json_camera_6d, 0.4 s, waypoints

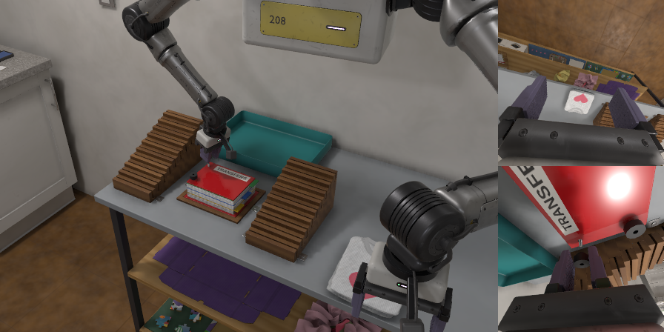R -122 -36 1500, -20 68 71, -70 41 -58, 24. L 206 207 674, 0 82 57, -92 -23 33, 94. Base. Camera 943, 0 -82 -57
{"right": {"position": [-0.122, -0.036, 1.500], "rotation": [0.683, 0.614, -0.396, -0.703, 0.408, -0.582], "gripper": 0.024}, "left": {"position": [0.206, 0.207, 0.674], "rotation": [-0.401, 0.525, -0.751, -0.916, -0.229, 0.329], "gripper": 0.094}, "base": [0.000, 0.000, 0.000]}

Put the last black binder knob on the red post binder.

{"right": {"position": [-0.122, -0.030, 1.503], "rotation": [0.686, 0.612, -0.393, -0.700, 0.409, -0.585], "gripper": 0.018}, "left": {"position": [0.206, 0.207, 0.674], "rotation": [-0.401, 0.525, -0.751, -0.916, -0.230, 0.329], "gripper": 0.094}, "base": [0.000, 0.000, 0.000]}
